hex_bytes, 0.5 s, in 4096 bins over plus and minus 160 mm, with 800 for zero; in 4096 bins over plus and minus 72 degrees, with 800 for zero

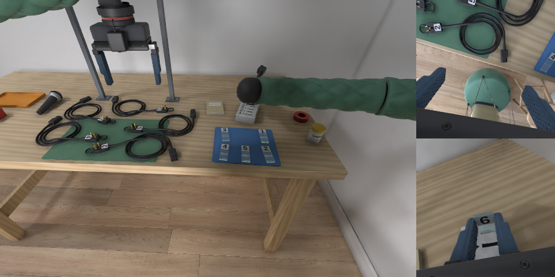R 197 394 759, 29 50 82, 95 -1 -33, 25. L -185 199 467, 0 100 0, 100 0 3, 110. Camera 464, 0 64 77, 100 0 0

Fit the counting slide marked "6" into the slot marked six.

7FD7FC7FF7FE7F97FDAC58047FF803800800800000
